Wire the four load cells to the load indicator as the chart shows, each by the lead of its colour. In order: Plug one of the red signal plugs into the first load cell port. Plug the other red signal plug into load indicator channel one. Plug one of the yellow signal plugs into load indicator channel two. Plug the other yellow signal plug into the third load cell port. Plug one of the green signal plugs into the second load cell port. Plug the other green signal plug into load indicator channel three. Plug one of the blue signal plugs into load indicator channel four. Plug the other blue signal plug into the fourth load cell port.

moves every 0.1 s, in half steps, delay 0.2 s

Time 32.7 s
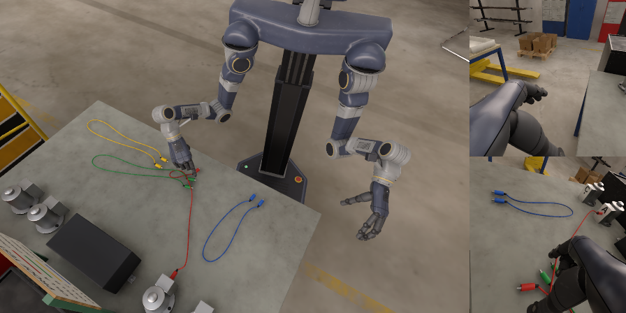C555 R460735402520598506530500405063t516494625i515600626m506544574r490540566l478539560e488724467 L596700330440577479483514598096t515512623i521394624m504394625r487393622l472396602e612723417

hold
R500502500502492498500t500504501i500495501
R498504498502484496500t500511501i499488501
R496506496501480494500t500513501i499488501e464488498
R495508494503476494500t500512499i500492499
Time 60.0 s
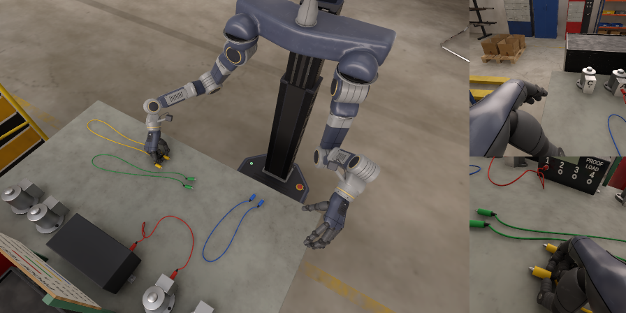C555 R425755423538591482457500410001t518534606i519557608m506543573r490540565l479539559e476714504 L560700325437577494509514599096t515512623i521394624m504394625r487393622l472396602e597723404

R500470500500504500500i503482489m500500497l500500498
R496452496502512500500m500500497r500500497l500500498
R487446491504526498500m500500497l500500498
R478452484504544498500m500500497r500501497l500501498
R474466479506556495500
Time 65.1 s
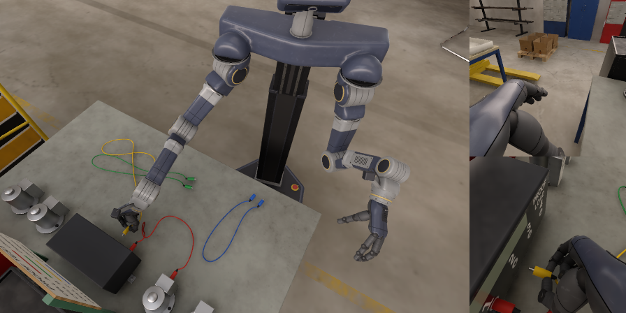C555 R407745335498587451417526549001t517535606i518557608m506545563r490543556l478542551e454703422 L590700315441577478482514597096t515512623i521394624m504394625r487393622l472396602e606723401

R492498485
R493496489
R495496492
R497496494
hold
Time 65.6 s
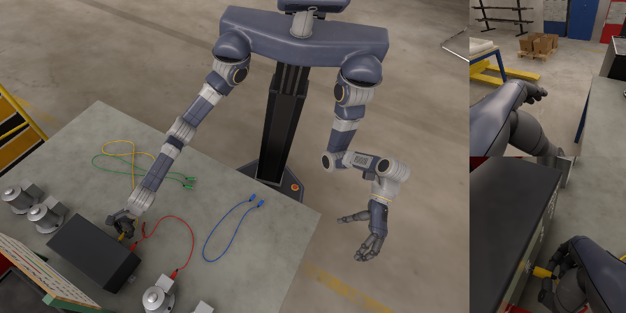C555 R404745330498587451417526550001t517535606i518557608m506545563r490543556l478542551e454699416 L590700315441577478482514597096t515512623i521394624m504394625r487393622l472396602e606723401

hold
R500498498
hold
R500496498
hold
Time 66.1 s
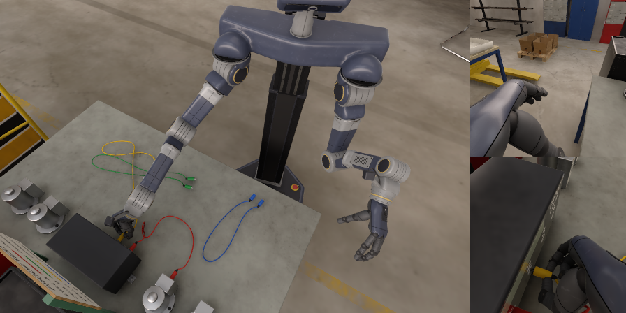C555 R404745330498587451417526550001t517535606i518557608m506545563r490543556l478542551e454699415 L590700315441577478482514597096t515512623i521394624m504394625r487393622l472396602e606723401

R499496492
R497494488
R496492484
R494492481
R494492479
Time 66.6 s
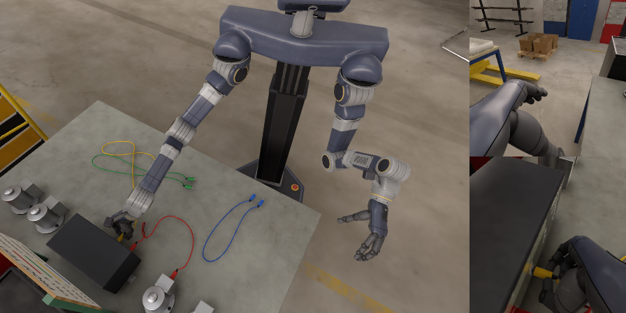C555 R404745329498587452417526550001t516535606i518557608m506545563r490543556l478542551e454698414 L590700315441577478482514597096t515512623i521394624m504394625r487393622l472396602e606723401

R494492479
hold
R499492486
R501494494
R504496502
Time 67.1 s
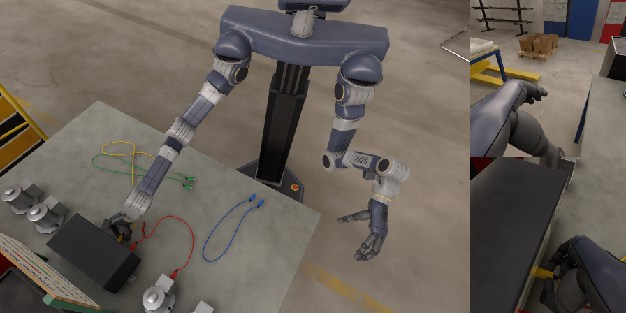C555 R403745327498588452418526551001t515535605i518557608m506545563r490543556l478542551e454696412 L590700315440577478482514597096t515512623i521394624m504394625r487393622l472396602e606723401

R504498504
R505498506
hold
hold
Rt502514493i503486492
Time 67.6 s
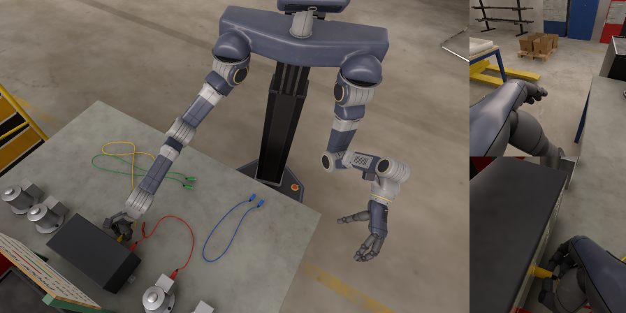C555 R403745328498587451417526550001t517535606i518557608m506545563r490543556l478542551e454698414 L590700314441577478482514597096t515512623i521394624m504394625r487393622l472396602e606723401

R502498500t501505498i501495498
Rt500499500i500501500
R502494502t500498501i500502500
R501486506t500497500i500503500
R499474514t500496499i500503499e489498513
R507458531t500494500i499508499m500499505r500498504l500498504e485506528
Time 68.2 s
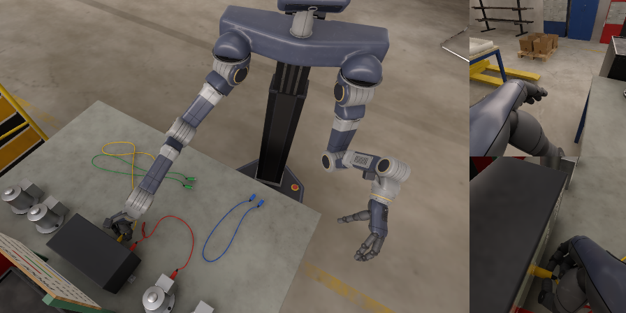C555 R403745328498587451417526549003t517534606i518560609m506545563r490543556l478542551e454697414 L590700315441577478482514597096t515512623i521394624m504394625r487393622l472396602e606723401

R509446549500498500500i499506499m500500506r500499504l500499503
R491448565500484502500i499504500m500501507r500498507l501498506
R461458568502468504500t501499500m500500506r500500504l501499503
R421474550505454506500m500499505r500500504
R392486529505444508500r500500502l500500502e459468534
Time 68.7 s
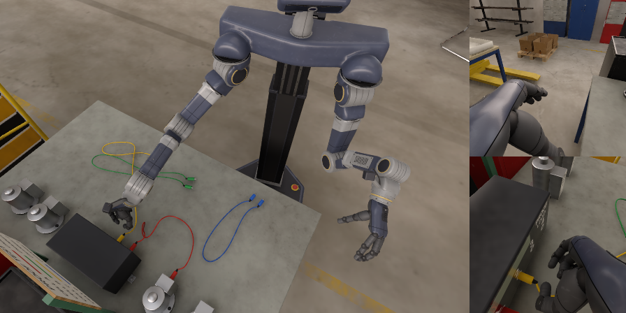C555 R402733339500587451413524543014t517527606i517567608m506545570r490541561l478540555e449702428 L590700315440577478482514597096t515512623i521394624m504394625r487393622l472396602e606724401

R390492529503440510500r500500502e459464532
R406492544501440510500m500500501r500500502e467472536
R433492567499440510500l501500502e479488548
R457494587497440510500r500499501e488500562
R487500604497442510500r500499501
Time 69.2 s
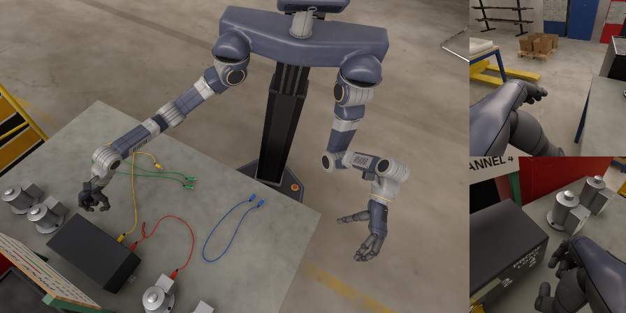C555 R379731349517589459402518498013t517527606i517567608m506543574r490541565l478539558e441695435 L590700315441577478482514597096t515512623i521394624m504394625r487393622l472396602e606723401

R514504613497442508500
R540512613497446508500
R557516607497450508500
R573520601497454506500e551540565
R580522596496456504500e554538559
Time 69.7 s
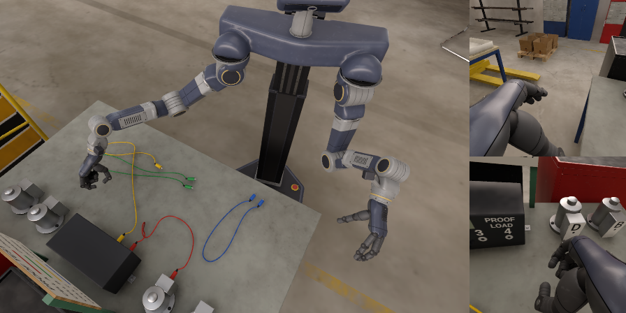C555 R379732380529591470418508444013t517527606i517567608m506543574r490540566l479539560e447704459 L590700315441577478482514597096t515512623i521394624m504394625r487393622l472396602e606723401

R586524590496460502500
R589524585496462502500e568546519
R582522576498466502500e568544493
R571520567500470500500e558538478
R556516553500476500500e542526478
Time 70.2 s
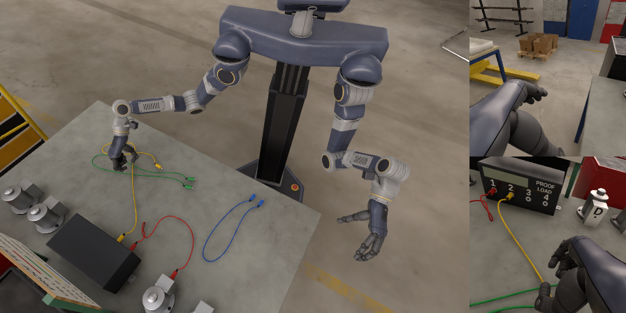C555 R399737402533591477441501419013t517527606i517567608m506543574r490540566l479539560e462713468 L590700315441577478482514597096t515512623i521394624m504394625r487393622l472396602e606723401

R542512538500484498500e528516483
R524506522500490498500e513508491
hold
R502500502
hold
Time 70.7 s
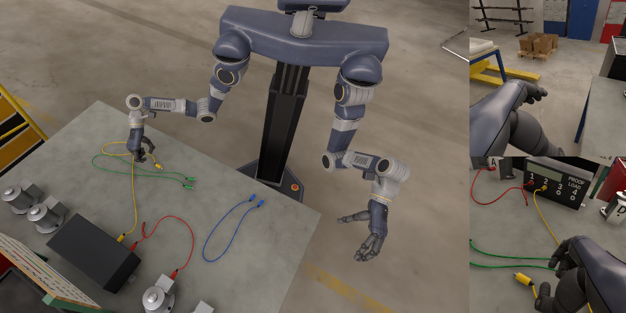C555 R412741415536592482457499410013t517527606i517567608m506543574r490540566l479539560e473720464 L590700315441577478482514597096t515512623i521394624m504394625r487393622l472396602e606723401

R506504499502502500500
R529528487502508500500e539518472
R548554477500512500500e572530452
R538558482500508500500e559522466
R516544494e527508487
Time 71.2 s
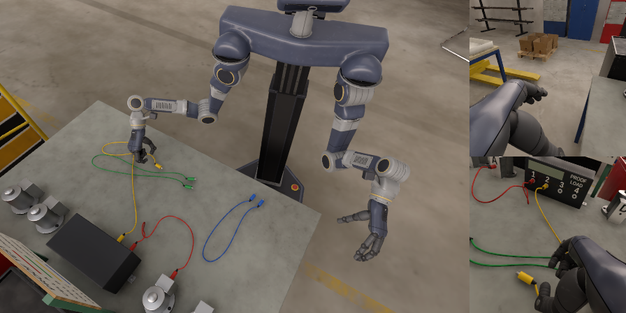C555 R414744414536592482455500411013t517527606i517567608m506543574r490540566l479539560e476722461 L590700315441577478482514597096t515512623i521394624m504394625r487393622l472396602e606723401

R502528502
R498518504
R500508502
hold
hold
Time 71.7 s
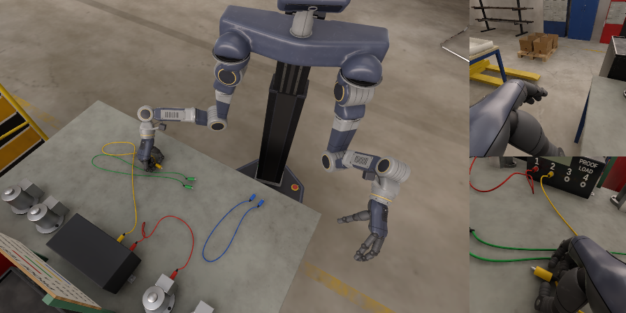C555 R419755411536591481452500412013t517527606i517567608m506543574r490540566l479539560e485725457 L590700315441577478482514597096t515512623i521394624m504394625r487393622l472396602e606723401

hold
R500500502
Rt500505500i501495500
hold
hold
Ri500495500
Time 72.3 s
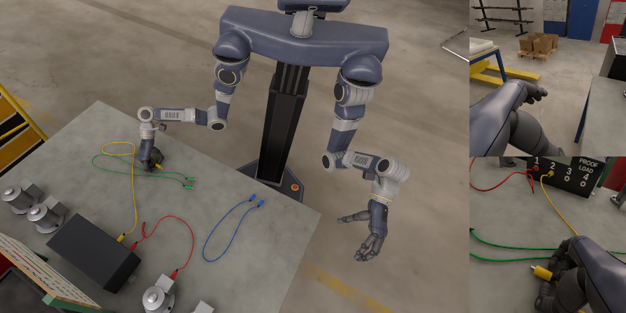C555 R419755411535592481452500412012t517528606i517566608m506543574r490540566l479539560e485725457 L590700315441577478482514597096t515512623i521394624m504394625r487393622l472396602e606723401

Rt500501500i500495500
Rt500502500i500495500
Rt500503500i501495500
Rt500501500i500499499
Rt501506497i502492496m500500499r500500499l500500499
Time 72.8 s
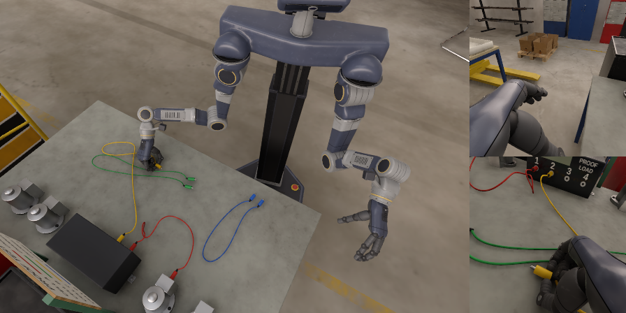C555 R419755411535592481452500412004t517532606i518560608m506543574r490540566l479539560e485725457 L590700315441577478482514597096t515512623i521394624m504394625r487393622l472396602e606723401

Rt502514493i503486492m500500497r500500497l500500497
Rt503519489i504482488
Rt502518490i504483489m500500497r500500497
R502496502i504483489m500500497r500500497l501501498
R502488502m500500497l501501498
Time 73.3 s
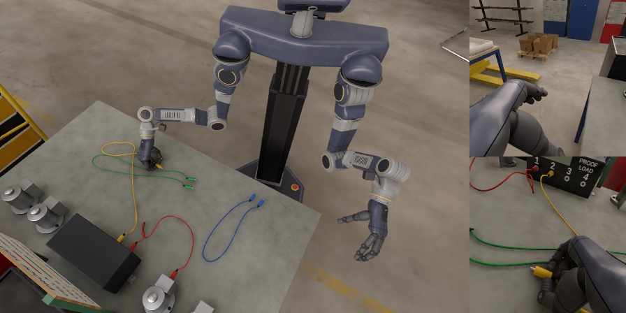C555 R419755411535592481452500412001t518535605i518557607m506543572r490540564l479539557e485725457 L590700315441577478482514597096t515512623i521394624m504394625r487393622l472396602e606723401

R500472498500502500500t502516491i503484490m500500497r500500497l501501498
R493448491502508500500t501512494i502487493m500500497r500500497l500500498
R481434474504522498500t501508497i502491496m500500497l500500498
R462430448505540493500m500500497r500501497l500500498
R451436431507554493500t502508496m500500497l500501498
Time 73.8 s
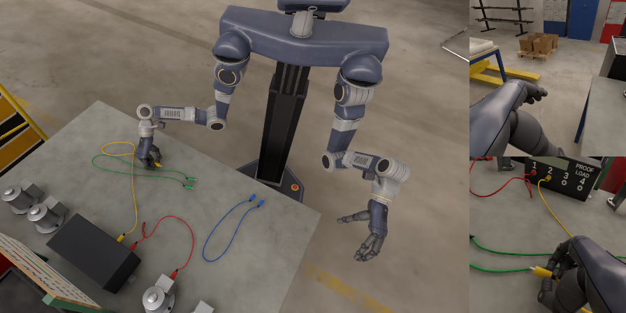C555 R418747409535592480448501415000t517535606i523557608m506543567r490540559l479540554e482724457 L590700315441577478482514597096t515512623i521394624m504394625r487393622l472396602e606723401

R448450423509558491500t502510494i499489493m500501498
R454462424507560491500t502512493i501487492r500501499l500501499
R462470425505562491500t503514492i503485491m500501499l500501499
R473476428505562489500t503516491i504484490m500501499r500501499
R483482433505560489500t503517490i504483489r499501499e466484467
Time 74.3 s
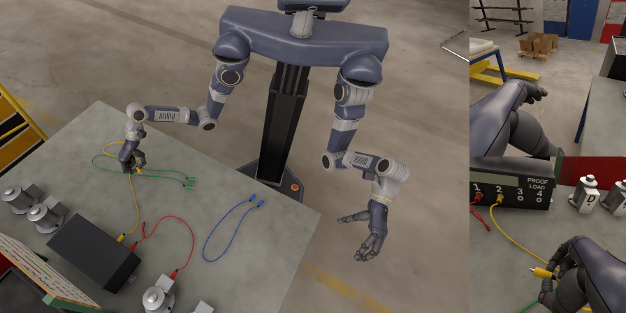C555 R405733390529591470413512451001t517535606i518557608m506544563r490541557l478541551e471720451 L590700315441577478482514597096t515512623i521394624m504394625r487393622l472396602e606723401

R493488436503560490500t502518489i504482488r499501499e474484466
R504494437501562488500
R516500440499562488500r500501500
R526504443497560488500
R536506444497560488500
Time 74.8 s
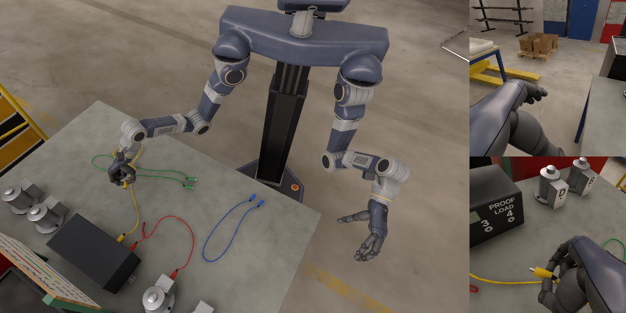C555 R401730373521589460403523500001t517535606i518557608m506545562r490542556l478542551e465717443 L590700315441577478482514597096t515512623i521394624m504394625r487393622l472396602e606723401

R545510447497562488500
R553512448495562490500
R557514450493560491500
R560516454491556491500e511490455
R556514460491550493500t501516491i504483489
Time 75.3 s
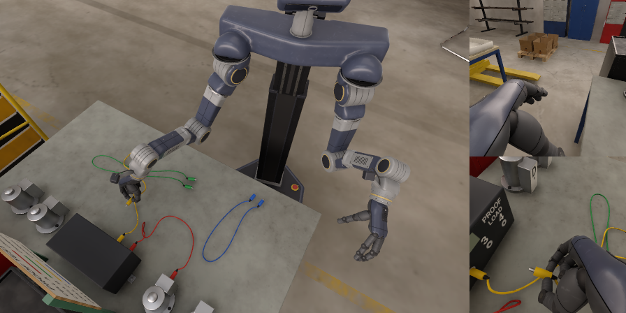C555 R411733357504587450421533552001t517535606i519557608m506545562r490543556l478542551e466715429 L590700315441577478482514597096t515512623i521394624m504394625r487393622l472396602e606723402

R549512467493542495500t500512494i503487492r500501499
R538510474495532494500t499507496i502490494m500500499l500500499
R523504486496520496500
R512500495498510498500
R502500502t501508496m500500501l501500501
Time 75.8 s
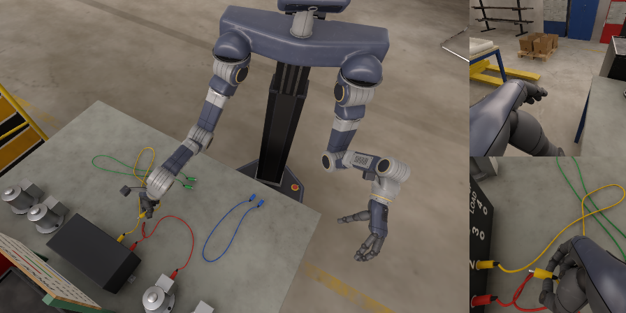C555 R424737345485583447453541578002t515534606i518557608m506545562r490544555l478542550e470712418 L590700315441577478482514597096t515512623i521394624m504394625r487393622l472396602e606723401

hold
hold
hold
B500500501
B500500508
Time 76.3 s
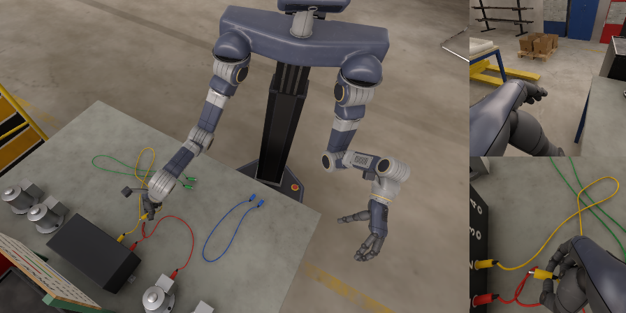C555 R425737345484583447455542579002t515534606i518557608m506545563r490544555l478542551e471712418 L590700315441577478482514597096t515512623i521394624m504394625r487393622l472396602e606723401

B500500520
B501499535
B501499548
B501499559
B501500566
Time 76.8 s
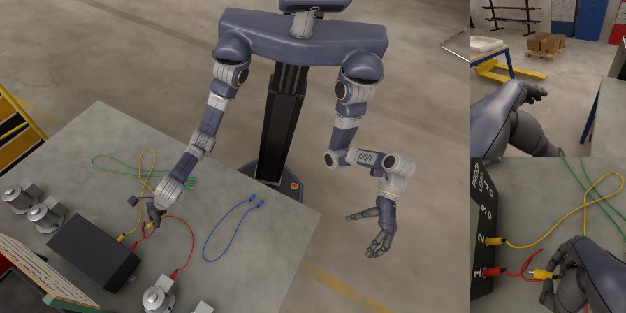C555 R436737332490583445448542574002t514534606i518557608m506545563r490544555l478542551e474712409 L604700319443577472473514595096t515512623i521394624m504394625r487393622l472396602e610723406

B502499571
R502498502 B502499572
B501499571
B501500565
B501499557
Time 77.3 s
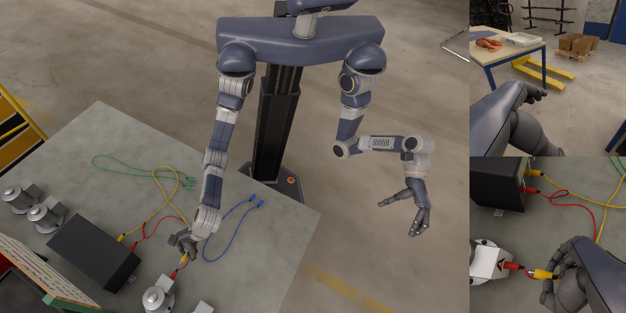C555 R468737307503583445432542560002t514534606i518557608m506545563r490544555l478542551e485712393 L634700333451577459451514586096t515512623i521394624m504394625r487393622l472396602e619723418

B501499546
B500500533
B500500518
hold
hold
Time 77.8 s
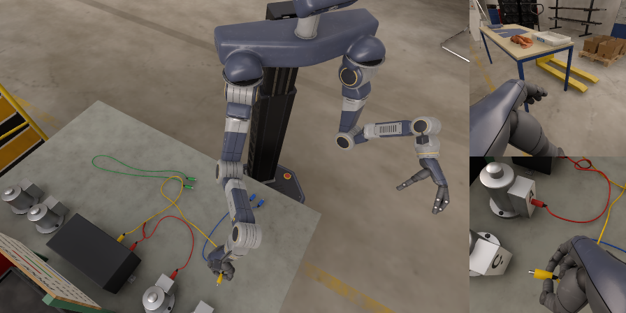C555 R496737293513583446422542546002t514534606i518557608m506545563r490544555l478542551e500712379 L655700349459577451436514576096t515512623i521394624m504394625r487393622l472396602e625723432

hold
hold
hold
R493514487502508498500
R485532471506516497500
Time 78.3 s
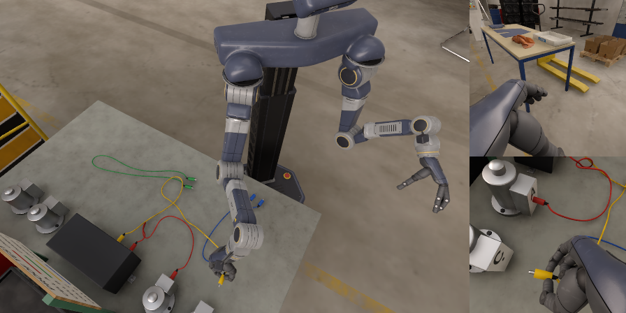C555 R496737293513583446422542546002t514534606i518557608m506545563r490544555l478542551e500712379 L655700348459577451436514576096t515512623i521394624m504394625r487393622l472396602e625723432

R480538464508520495500
R480534466506518495500t501510495i502489493r500499500
R483518472504510498500t501512494i503487492
R486504477t501514492i503485490
R486496481t502516491i503484489
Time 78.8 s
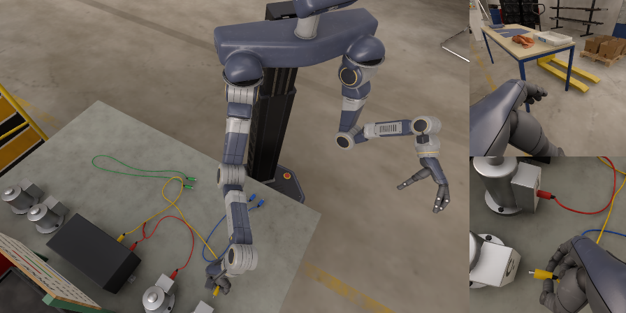C555 R491746284508586449431541559001t514534606i518557608m506545563r490543556l478542551e501705370 L655700348459577451436514576096t515512623i521394624m504394625r487393622l472396602e625723432

R488498485t502511494i502487492
R493498491t503507496i501491495m500500499
R495498492i499493496
R495496494t504508496
Ri501491495
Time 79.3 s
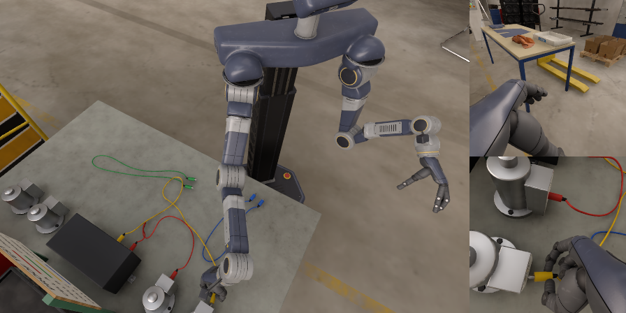C555 R488745280508586449431542559001t512535606i520557608m506545562r490543556l478542551e500701367 L655700348459577451436514576096t515512623i521394624m504394625r487393622l472396602e625723432

Rt504509495i502488493m500500501
Rt505511494i503487492
Rt504513493i500487492
R498498498t505515492
Rt507517490i503484489
